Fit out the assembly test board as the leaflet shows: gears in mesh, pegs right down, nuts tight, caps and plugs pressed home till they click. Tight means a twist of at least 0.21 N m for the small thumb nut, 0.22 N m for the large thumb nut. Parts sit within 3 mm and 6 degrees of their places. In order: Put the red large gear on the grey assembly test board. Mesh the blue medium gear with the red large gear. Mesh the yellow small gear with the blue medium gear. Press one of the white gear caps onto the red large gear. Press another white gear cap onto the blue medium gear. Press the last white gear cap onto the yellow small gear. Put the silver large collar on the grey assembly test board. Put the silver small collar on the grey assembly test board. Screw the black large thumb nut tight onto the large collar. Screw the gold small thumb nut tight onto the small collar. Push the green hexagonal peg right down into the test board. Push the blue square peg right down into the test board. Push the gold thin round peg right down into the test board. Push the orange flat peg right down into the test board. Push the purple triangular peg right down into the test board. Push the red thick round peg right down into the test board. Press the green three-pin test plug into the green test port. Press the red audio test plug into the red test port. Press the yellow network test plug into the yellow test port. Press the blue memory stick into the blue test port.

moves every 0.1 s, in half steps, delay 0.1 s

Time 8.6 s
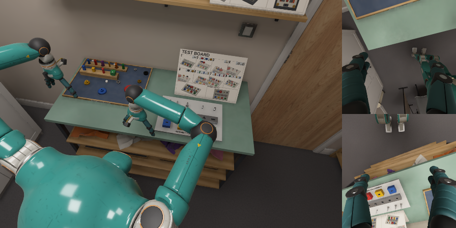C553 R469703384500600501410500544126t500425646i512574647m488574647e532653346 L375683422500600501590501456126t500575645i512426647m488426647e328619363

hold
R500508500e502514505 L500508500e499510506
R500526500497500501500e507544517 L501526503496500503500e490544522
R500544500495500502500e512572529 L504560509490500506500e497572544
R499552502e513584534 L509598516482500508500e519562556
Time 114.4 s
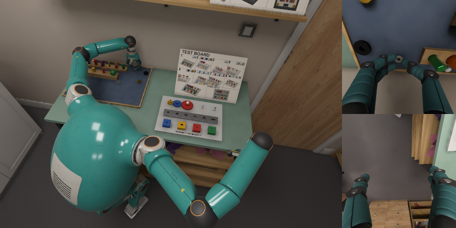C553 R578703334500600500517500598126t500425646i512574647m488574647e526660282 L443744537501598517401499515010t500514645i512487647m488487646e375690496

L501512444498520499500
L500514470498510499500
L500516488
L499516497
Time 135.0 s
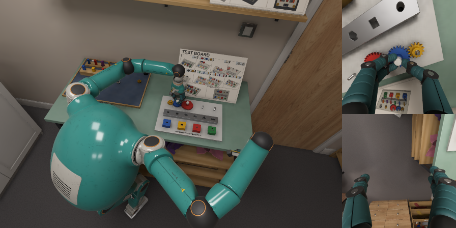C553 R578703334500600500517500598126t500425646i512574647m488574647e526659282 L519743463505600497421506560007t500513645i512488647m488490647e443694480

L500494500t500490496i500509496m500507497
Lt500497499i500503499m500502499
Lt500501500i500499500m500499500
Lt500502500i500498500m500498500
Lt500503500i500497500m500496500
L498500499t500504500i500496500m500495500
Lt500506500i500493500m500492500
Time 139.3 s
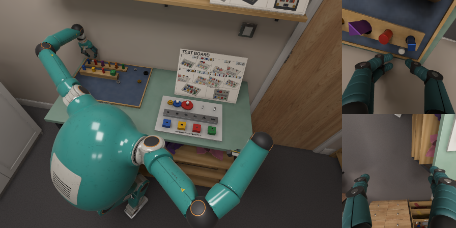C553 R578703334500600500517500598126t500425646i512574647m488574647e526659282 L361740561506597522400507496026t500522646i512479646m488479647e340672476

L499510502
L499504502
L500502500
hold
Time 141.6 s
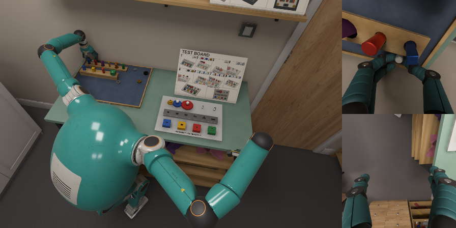C553 R578703334500600500517500598126t500425646i512574647m488574647e526659282 L361749562505597523400506495013t500516645i512485646m488486646e341675478

Lt500491497i500508498m500506498
Li500509497m500503499
Li500510496
Lt500499500i500507498m500497502
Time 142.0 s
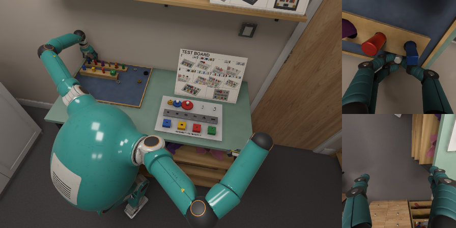C553 R578703334500600500517500598126t500425646i512574647m488574647e526659282 L361749562505597523400507495006t500512644i512484646m488493644e341675478

L505500503500504500500t500500501i500506498
L512498507500506500500
L520498504500510500500t500498499i500504499m500498501
L530498500500514500500
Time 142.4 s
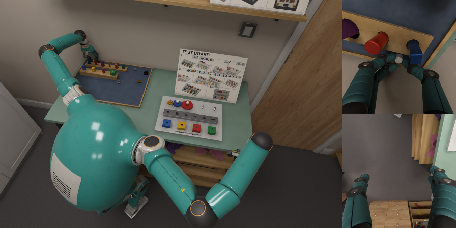C553 R578703334500600500517500598126t500425646i512574647m488574647e526659282 L364749562506597522400506500010t500515646i512485646m488490645e342677479

L544498494500512500500t500497499
L557498492
L570500488500502500500
L583500486
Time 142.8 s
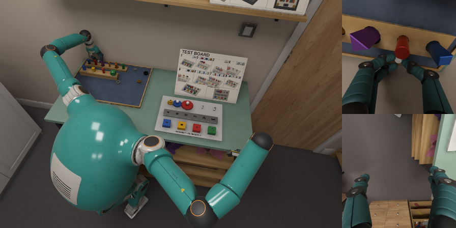C553 R578703334500600500517500598126t500425646i512574647m488574647e526659282 L373749561507597522400506506010t500514645i512485646m488490646e343677480

L590500485
L590500485
L590500485
L593500484
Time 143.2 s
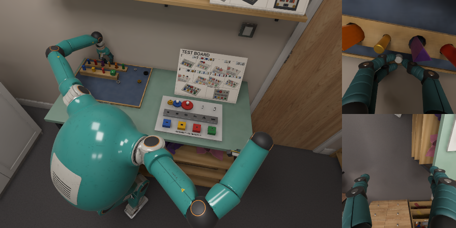C553 R578703334500600500517500598126t500425646i512574647m488574647e526659282 L393749558507597522400506506010t500514645i512485646m488489646e347681483

L593500484
L593500484
L590500485t500498499
L581500485500502500500e547516523
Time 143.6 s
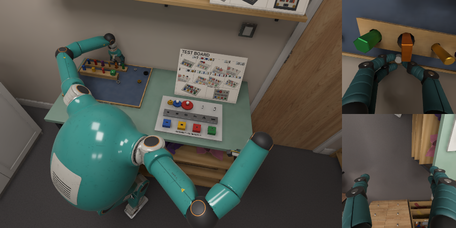C553 R578703334500600500517500598126t500425646i512574647m488574647e526659282 L414748555508597522400507506010t500514645i512485646m488489646e355687489

L570502484500512500500e539508517
L556500485501520498500
L537500486499518497500
L522506485498512499500
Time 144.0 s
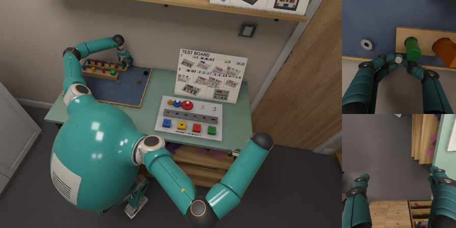C553 R578703334500600500517500598126t500425646i512574647m488574647e526659282 L428749551510597521401507516010t500514645i512485646m488489646e363689493

L512500491500506500500
hold
hold
hold
Lt500499500i500502500
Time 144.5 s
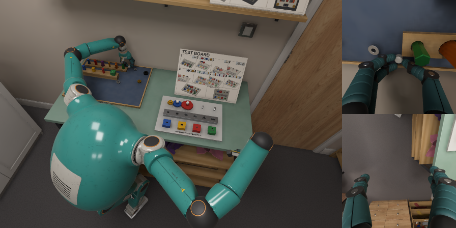C553 R578703334500600500517500598126t500425646i512574647m488574647e526659282 L431749550511597520402507519010t500514645i512485646m488489646e365690493

Lt500499500i500501500
Lt500502500i500499500m500498500
Lt500503500i500497500m500497500
Lt500504500i500496500m500495500
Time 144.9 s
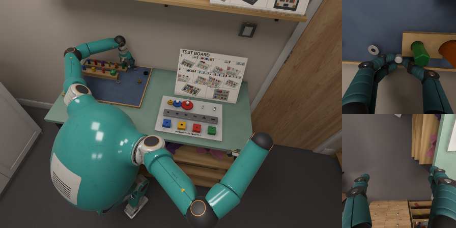C553 R578703334500600500517500598126t500425646i512574647m488574647e526659282 L430749550511597520402507519012t500516646i512484647m488489646e365690493

Lt500505500i500495500m500493501
Li500497500m500493501
hold
hold
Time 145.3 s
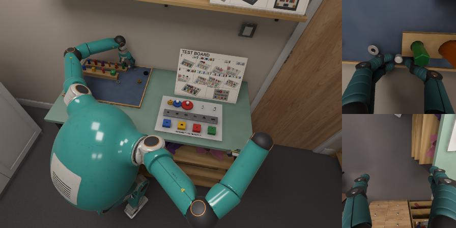C553 R578703334500600500517500598126t500425646i512574647m488574647e526659282 L430749550511597520402507519023t500521646i512480647m488482647e364690493

hold
L500500500495504504500
L500500500485510510500
L502500501478514515500
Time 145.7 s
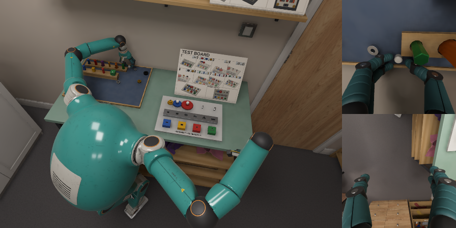C553 R578703334500600500517500598126t500425646i512574647m488574647e526659282 L430749550509598517402505521024t500521645i512479647m488480647e365690493

L502502501477516517500
L501504498482512513500
L498502499492506507500
hold
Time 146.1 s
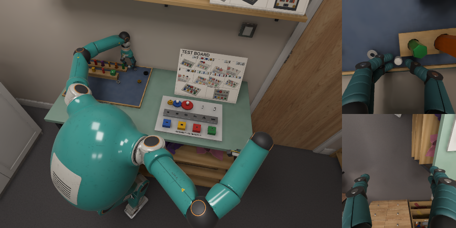C553 R578703334500600500517500598126t500425646i512574647m488574647e526659282 L430749549500600502405500530024t500521645i512479647m488480647e376692496

hold
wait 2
Lt500495500i500506500m500505500
hold
Lt500495500i500506500m500505500
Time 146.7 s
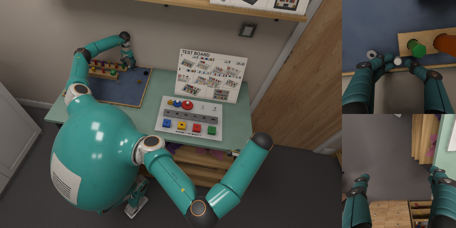C553 R578703334500600500517500598126t500425646i512574647m488574647e526659282 L430749549500600502405499531020t500519646i512482647m488482647e377692496

Lt500495500i500506500m500505500
Lt500495500i500506500m500505500
Lt500495500i500506500m500505500
Lt500498499i500503499m500502499
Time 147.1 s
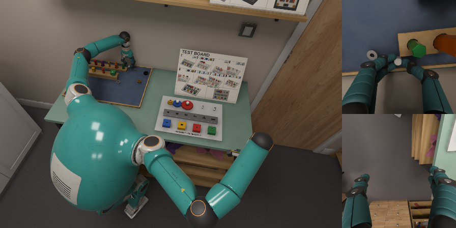C553 R578703334500600500517500598126t500425646i512574647m488574647e526659282 L430749549500600502405499531010t500514646i512487648m488487647e377692496

Lt500493497i500506497m500505498
Lt500488494i500510495m500508496
Lt500486494i500510495m500509496
Li500510496m500510496
hold
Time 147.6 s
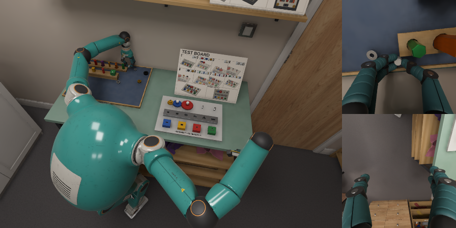C553 R578703334500600500517500598126t500425646i512574647m488574647e526659282 L430749549500600502405499531007t500513645i512489647m488488646e377692496

hold
L500496500
L500490500
L502478501
L504466497
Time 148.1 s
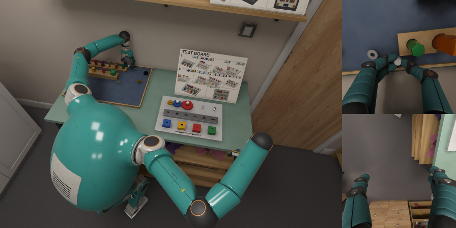C553 R578703334500600500517500598126t500425646i512574647m488574647e526659282 L430748549499600502405499531007t500513645i512489647m488488646e377692496

L513448484498504499500
L528434470498510499500
L549440447498518499500
L568454425498524499500
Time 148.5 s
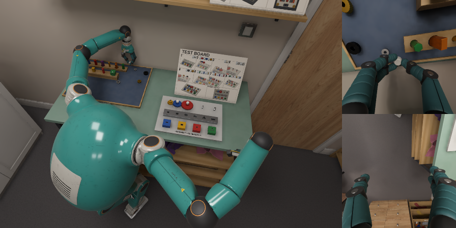C553 R578703334500600500517500598126t500425646i512574647m488574647e526659282 L435736545500600501407500536007t500513645i512489647m488488646e377687496

L575470416497526501500
L577482412497526501500
L581492410496526498500
L580496412496526498500
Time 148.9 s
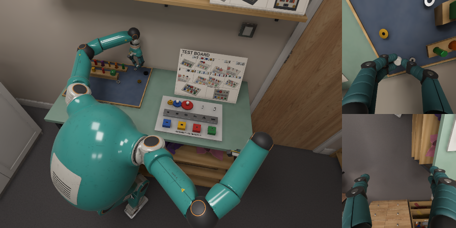C553 R578703334500600500517500598126t500425646i512574647m488574647e526659282 L452730526500600500415500553007t500513645i512489647m488488646e383686497

L580500412496526498500
L581500410496526498500
L580500412496526498500
L580500412496526498500
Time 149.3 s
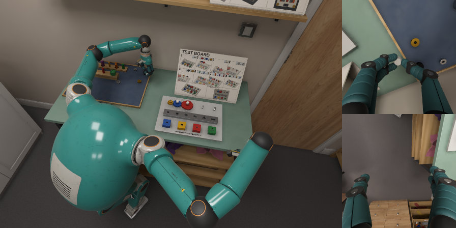C553 R578703334500600500517500598126t500425646i512574647m488574647e526659282 L470730506502600498428502569007t500513645i512489647m488488646e395688498

L581500410497526496500
L580500412499526497500
L580502412499526497500e579498480
L577506412497526496500
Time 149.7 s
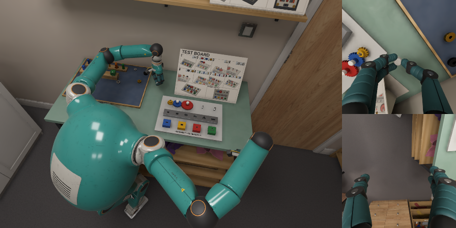C553 R578703334500600500517500598126t500425646i512574647m488574647e526659282 L490730484503600496445504584007t500513645i512489647m488488646e417689494

L575512416497524496500
L569518424499520497500
L552526442498512499500
L535530460
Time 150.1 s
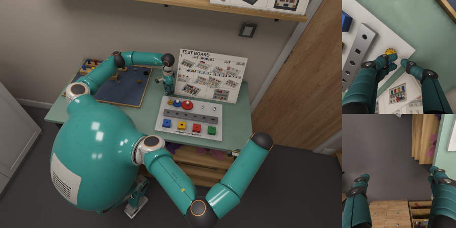C553 R578703334500600500517500598126t500425646i512574647m488574647e526659282 L504733469503600495458506591006t500512645i512489647m488489646e430690489

L517524482
L506516494501502498500
L500510500
hold
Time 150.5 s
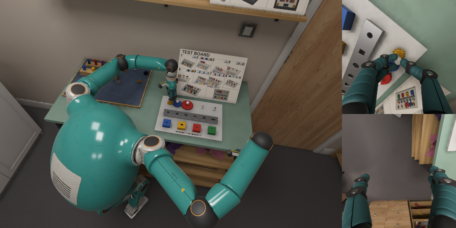C553 R578703334500600500517500598126t500425646i512574647m488574647e526659282 L508738465503600495459506591005t500511645i512489647m488489646e435693486

hold
L500500500
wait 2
L500504500503498504500
L503506499505498507500
L503508499
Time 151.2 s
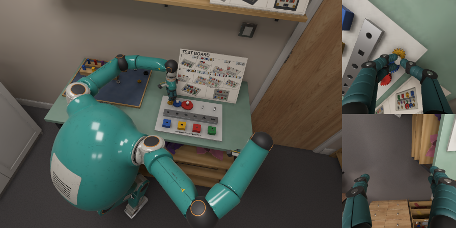C553 R578703334500600500517500598126t500425646i512574647m488574647e526659282 L507738465503600496459505591005t500511645i512489647m488489646e435693486

L501508498503500504500
L500510500
L500514500
hold
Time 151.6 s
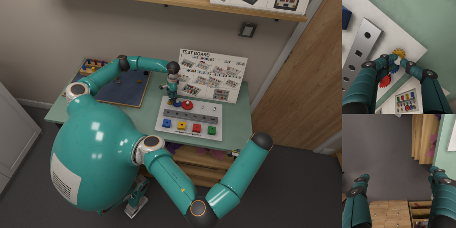C553 R578703334500600500517500598126t500425646i512574647m488574647e526659282 L508739465500600498458502591005t500511645i512489647m488489646e437693485

Li500511496
hold
hold
L497508501
L497502501
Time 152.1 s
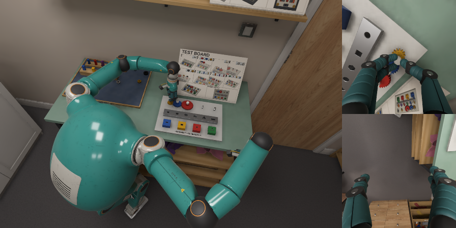C553 R578703334500600500517500598126t500425646i512574647m488574647e526659282 L508739465500600498458502591005t500511644i512489647m488489646e437693485

L500498500
L501496498
L500496500
L500496500
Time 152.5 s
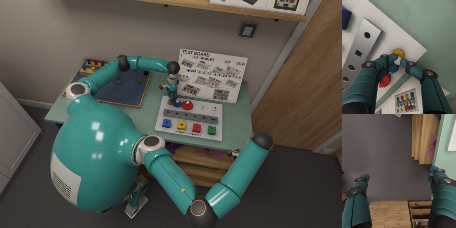C553 R578703334500600500517500598126t500425646i512574647m488574647e526659282 L508739465499600498458502591004t500511645i512489647m488489646e437692485

hold
hold
hold
L498504499
L498508499502502501500
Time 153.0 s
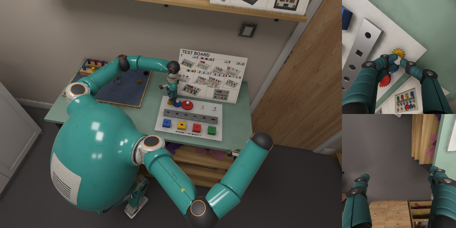C553 R578703334500600500517500598126t500425646i512574647m488574647e526659282 L508739465499600498458502591004t500511645i512489647m488489646e437692485

L500510500504502502500
L500510500
L501508498
hold
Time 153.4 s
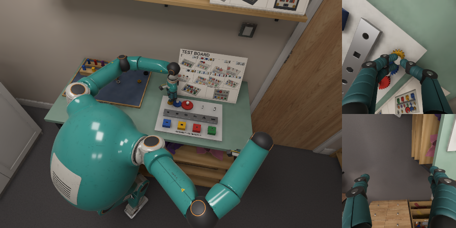C553 R578703334500600500517500598126t500425646i512574647m488574647e526659282 L508740465499600499459500591004t500511645i512489647m488489646e437693485

hold
L500508500
L500518500
L500524500
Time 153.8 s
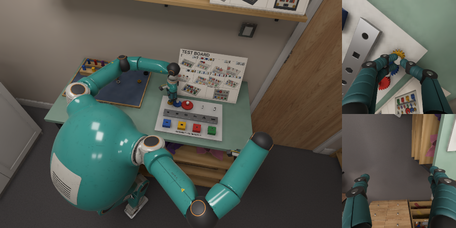C553 R578703334500600500517500598126t500425646i512574647m488574647e526659282 L508741465499600499459500591004t500511645i512489647m488489646e437693485

L500528500
L500528500
L500526500
L500518500
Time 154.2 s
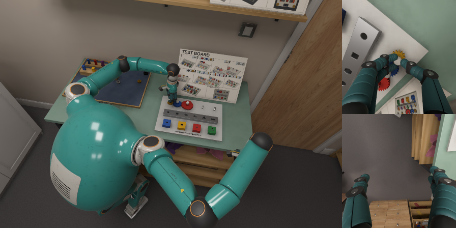C553 R578703333500600500517500598126t500425646i512574647m488574647e526659282 L508742465499600500459500591005t500512644i512489647m488489646e437694485

L500508500
L500502500
L500498500
hold
